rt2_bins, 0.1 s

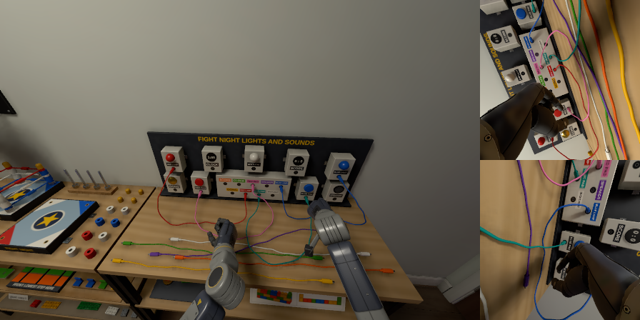R 584 -293 86, 36 -72 -60, 86 51 -9, 8, tips 15 30 124, 15 62 125, 7 44 74, -10 40 66, -21 39 59. L 487 128 87, 55 72 -42, -80 61 1, 7, tips 15 -31 124, 15 -63 125, 6 -43 75, -10 -40 66, -22 -39 59. Base. Camera 122 7 626, 84 7 -54, 8 -100 0

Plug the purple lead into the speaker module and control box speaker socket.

0 127 125 127 129 127 123 234 128 128 128 128 128 128 128 128 128 128 128 128 128 128 128 122 145 128 124 127 142 236 128 128 128 128 128 128 128 128 128 128 128 128 128 128 128 128 128 128
